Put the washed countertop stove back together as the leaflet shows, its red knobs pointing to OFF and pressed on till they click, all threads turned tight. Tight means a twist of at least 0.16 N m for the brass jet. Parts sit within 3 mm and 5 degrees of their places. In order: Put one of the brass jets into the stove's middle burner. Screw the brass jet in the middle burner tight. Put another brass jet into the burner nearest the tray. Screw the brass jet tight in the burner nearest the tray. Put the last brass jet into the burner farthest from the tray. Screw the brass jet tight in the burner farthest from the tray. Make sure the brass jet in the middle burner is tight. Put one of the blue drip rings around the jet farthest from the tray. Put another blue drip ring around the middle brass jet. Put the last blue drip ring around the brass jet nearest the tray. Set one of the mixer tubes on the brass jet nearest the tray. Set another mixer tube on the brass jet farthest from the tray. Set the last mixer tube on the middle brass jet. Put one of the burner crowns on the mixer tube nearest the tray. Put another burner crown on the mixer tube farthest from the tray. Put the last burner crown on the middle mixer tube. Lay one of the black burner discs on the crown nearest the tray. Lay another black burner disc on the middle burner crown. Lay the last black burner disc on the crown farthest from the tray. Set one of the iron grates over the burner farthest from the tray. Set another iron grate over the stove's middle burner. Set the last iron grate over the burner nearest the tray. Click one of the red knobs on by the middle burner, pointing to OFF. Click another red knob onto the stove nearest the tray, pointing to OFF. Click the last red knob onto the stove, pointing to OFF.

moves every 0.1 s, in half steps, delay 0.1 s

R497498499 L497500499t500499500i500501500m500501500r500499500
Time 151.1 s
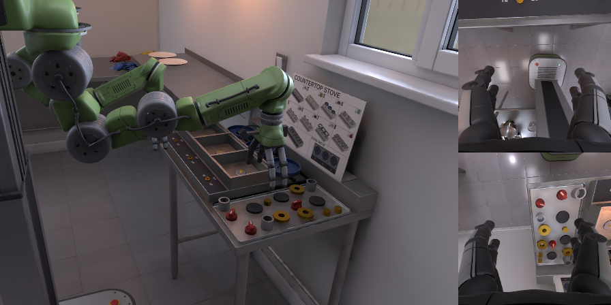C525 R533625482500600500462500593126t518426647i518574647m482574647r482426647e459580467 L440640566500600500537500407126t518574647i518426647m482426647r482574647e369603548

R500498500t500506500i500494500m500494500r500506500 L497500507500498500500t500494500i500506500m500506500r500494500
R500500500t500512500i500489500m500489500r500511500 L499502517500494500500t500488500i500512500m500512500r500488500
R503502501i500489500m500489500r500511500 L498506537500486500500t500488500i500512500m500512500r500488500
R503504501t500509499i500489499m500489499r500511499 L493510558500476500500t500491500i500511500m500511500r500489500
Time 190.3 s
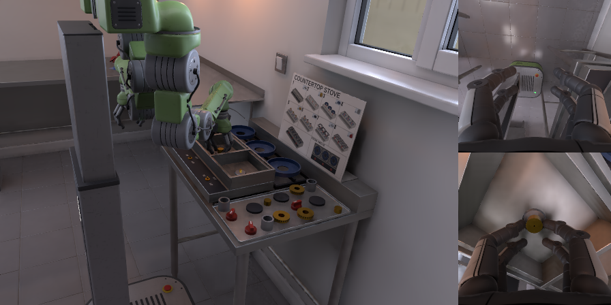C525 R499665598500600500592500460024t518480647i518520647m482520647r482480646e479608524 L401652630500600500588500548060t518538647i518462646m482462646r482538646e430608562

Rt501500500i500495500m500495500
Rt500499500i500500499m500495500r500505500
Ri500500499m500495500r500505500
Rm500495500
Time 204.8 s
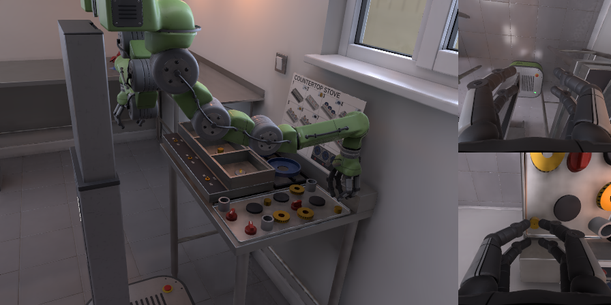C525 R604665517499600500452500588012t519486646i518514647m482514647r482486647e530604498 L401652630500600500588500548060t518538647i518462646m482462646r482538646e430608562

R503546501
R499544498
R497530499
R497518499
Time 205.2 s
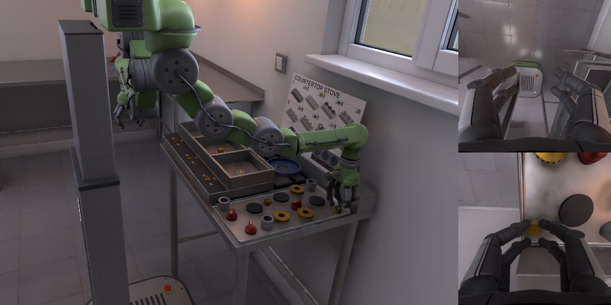C525 R605674518499600500452499588012t519486646i518514647m482514647r482486647e531605498 L401652630500600500588500548060t518538647i518462646m482462646r482538646e430608562

R497506502
R494500506
R494500509
R496502508
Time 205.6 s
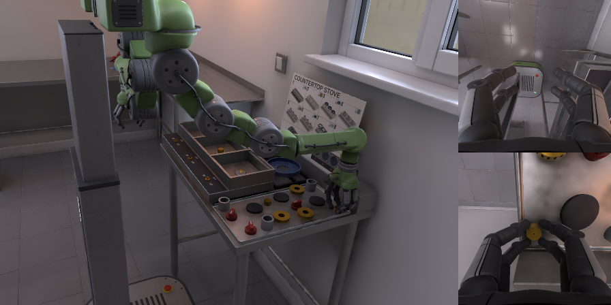C525 R604676518500600500452500588012t519486646i518514647m482514647r482486647e530606499 L401652630500600500588500548060t518538647i518462646m482462646r482538646e430608562

R496504505
R497506502
hold
R497500499
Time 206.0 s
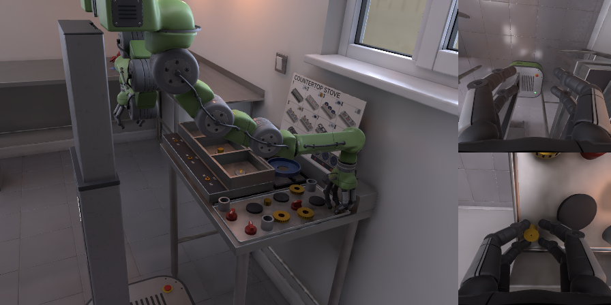C525 R604677520499600500452500588012t519486647i518514647m482514647r482486647e530606499 L401652630500600500588500548060t518538647i518462646m482462646r482538646e430608562

hold
Rt500505500i500495500m500494500r500506500
hold
Rt500505500i500494500
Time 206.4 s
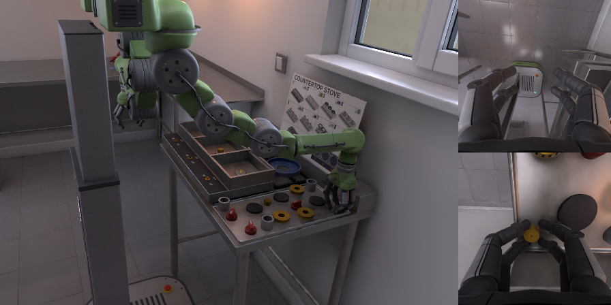C525 R604677520500600500452500588004t519490647i518511647m482509647r482490647e530606499 L401652630500600500588500548060t518538647i518462646m482462646r482538646e430608562

Rt500505500i500494500m500494500r500506500
Rt500505500i500494500r500506500
Rt500501500i500497499m500498499r500503499
Rt500503498i500493496m500493496r500507496
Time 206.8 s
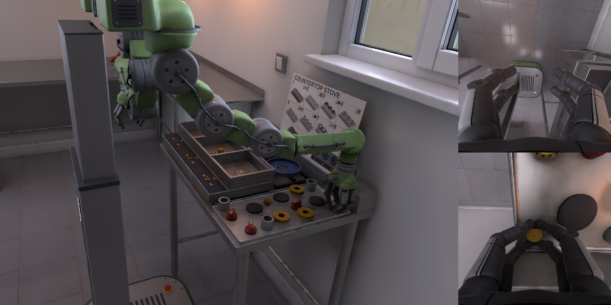C525 R604677519500600500452500588000t519493647i518508647m482507647r482493647e530606499 L401652630500600500588500548060t518538647i518462646m482462646r482538646e430608562

Rt500509496i500487494m500487494r500513494
hold
hold
hold
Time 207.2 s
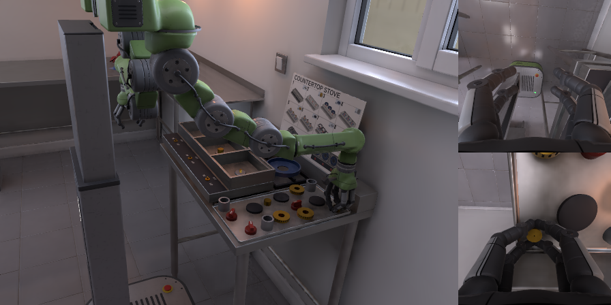C525 R604677520500600500452500588000t519495646i518506647m482505647r482494647e530606499 L401652630500600500588500548060t518538647i518462646m482462646r482538646e430608562

hold
R499484498
R496468501499496498500
R486442507500482500500
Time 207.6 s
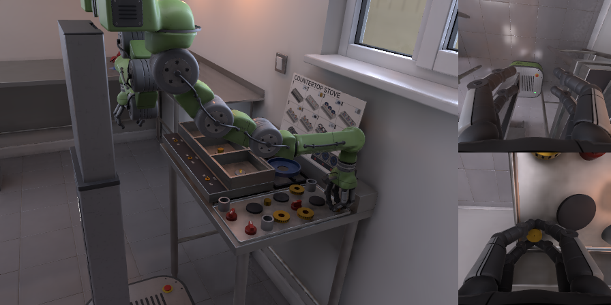C525 R604674520500600500451500587000t519495646i518506647m482505647r482494647e529606499 L401652630500600500588500548060t518538647i518462646m482462646r482538646e430608562

R470424513500464500500
R454422521500440500500
R438438529500420500500
R433454533498410501500
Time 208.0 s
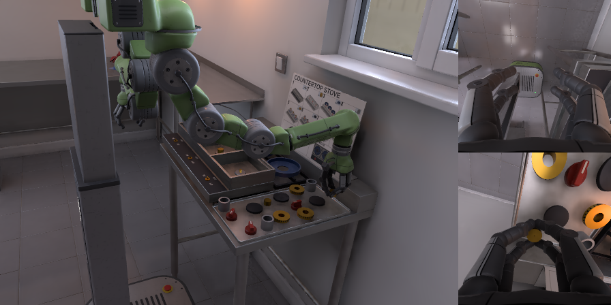C525 R595660524501600500422501562000t519495646i518506647m482505647r482494647e522608499 L401652630500600500588500548060t518538647i518462646m482462646r482538646e430608562

R431466534498408501500
R431474534499406503500
R433480533499406503500
R433484533499408503500
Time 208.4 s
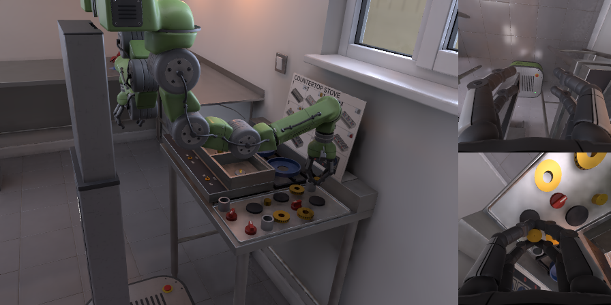C525 R582655531501600500400501501000t519495646i518506647m482505647r482494647e512608501 L401652630500600500588500548060t518538647i518462646m482462646r482538646e430608562

R430488532498408501500
R430490532498408501500
R432492531501408502500
R433494533501408502500
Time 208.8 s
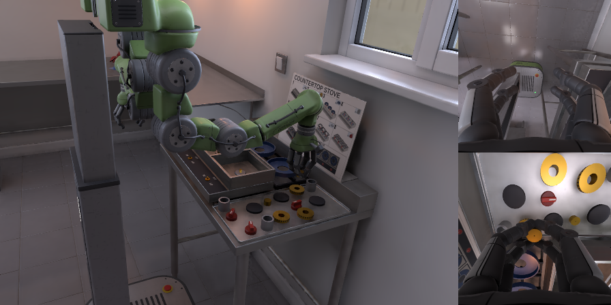C525 R568653537501600500420501440000t519495646i518506647m482505647r482494647e502608501 L401652630500600500588500548060t518538647i518462646m482462646r482538646e430608562

R433496533499410503500
R432498531498410501500
R432498531501410502500
R432498531501408502500
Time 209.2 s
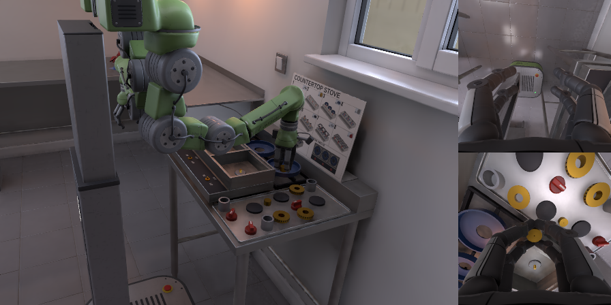C525 R552652545500600500481500402000t519495646i518506647m482505647r482494647e493606500 L401652630500600500588500548060t518538647i518462646m482462646r482538646e430608562

R433498533500408500500
R433500533500410500500
R433500530501410502500
R433500530499410503500
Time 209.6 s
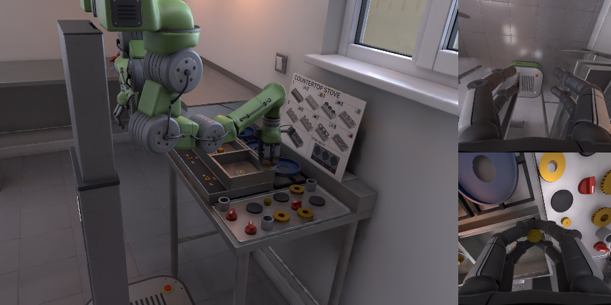C525 R538652552500600500545500411000t519495646i518506647m482505647r482494647e485605499 L401652630500600500588500548060t518538647i518462646m482462646r482538646e430608562

R433502530499410503500
R433506530501410502500
R435512529501412502500
R443522526500424500500
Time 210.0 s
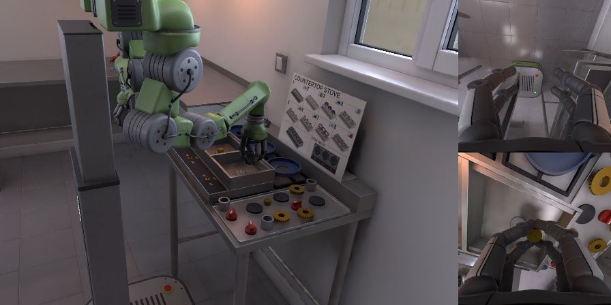C525 R527654558500600500586500449000t519495646i518506647m482505647r482494647e480603498 L401652630500600500588500548060t518538647i518462646m482462646r482538646e430608562

R454532521500440500500
R473534511501466502500
R491528504501488502500
Re499520498
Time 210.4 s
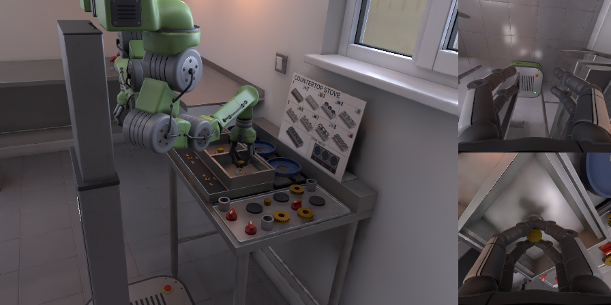C525 R520660561500600499597500475000t519495646i518506647m482505647r482494647e478605497 L401652630500600500588500548060t518538647i518462646m482462646r482538646e430608562

R501504497
hold
hold
hold
R499500498
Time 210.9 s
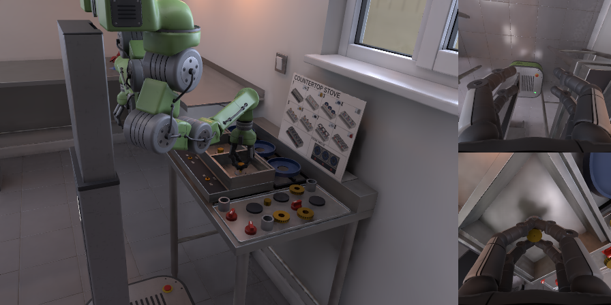C525 R521661561499600499597500475000t519495646i518506647m482505647r482494647e478606497 L401652630500600500588500548060t518538647i518462646m482462646r482538646e430608562

R499504498
R499506498
R499508498
R499508498
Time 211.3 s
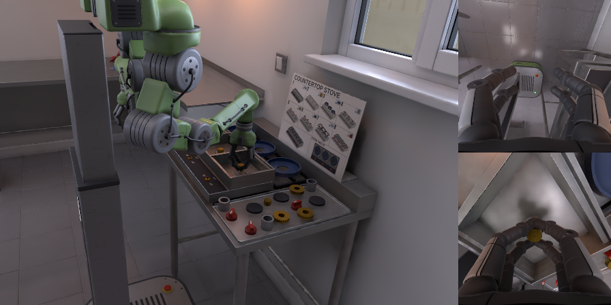C525 R520662561499600499597500474000t519495646i518506647m482505647r482494647e478607497 L401652630500600500588500548060t518538647i518462646m482462646r482538646e430608562

R499508498
R499508498
R499508498
R499506498
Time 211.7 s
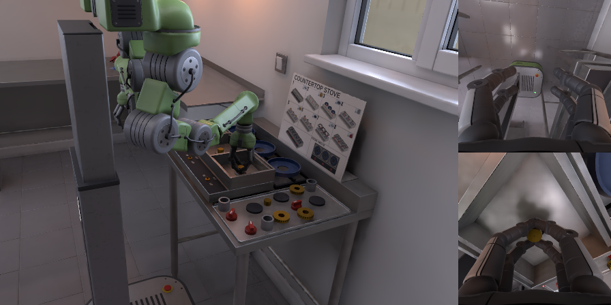C525 R521664561500600499597500474000t519495646i518506647m482505647r482494647e478608497 L401652630500600500588500548060t518538647i518462646m482462646r482538646e430608562

hold
hold
R499500498500526500500t499508496i500486493m500486493r500514493
R499500498500558500500t499509496i500485493r500515493
R499502498500588500500m500485493
